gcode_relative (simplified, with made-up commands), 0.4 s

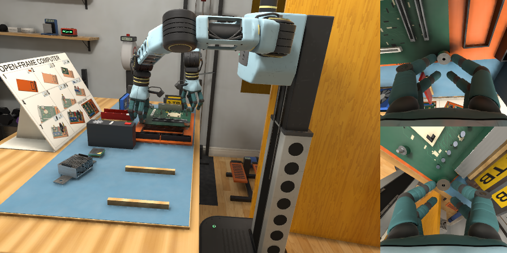R 301 -154 54, -7 -6 -100, 64 -77 0, 27, tips 18 -21 131, 19 22 131, -19 22 131, -19 -21 131. L 509 52 54, 9 -1 -100, 9 100 0, 25, tips 19 21 130, 19 -21 131, -19 -13 128, -19 14 128. Base. Camera 289 1030 396, 1 -94 -35, -100 -4 6

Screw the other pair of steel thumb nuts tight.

T1 G91 G1 X0.1 Y-0.4 Z-0.4 A0.4 B0.1 C2.0 S26.8
T2 G91 G1 X-0.1 Y0.4 Z-0.4 A0.0 B0.0 C1.8 S25.7
T2 M100 (middle) 0.0 -1.2 0.6
T2 M100 (ring) 0.0 1.2 0.6
